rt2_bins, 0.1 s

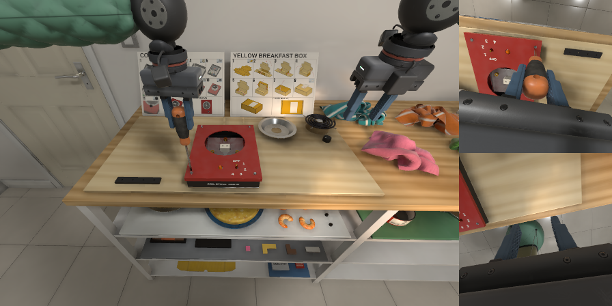R 528 -301 265, 14 0 -99, 0 -100 0, 50. L 515 120 246, -1 0 -100, 11 99 0, 32. Base. Camera 144 0 476, 75 1 -66, 2 -100 0

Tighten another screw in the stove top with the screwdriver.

0 128 128 128 128 128 128 138 128 128 128 128 128 171 202 128 128 128
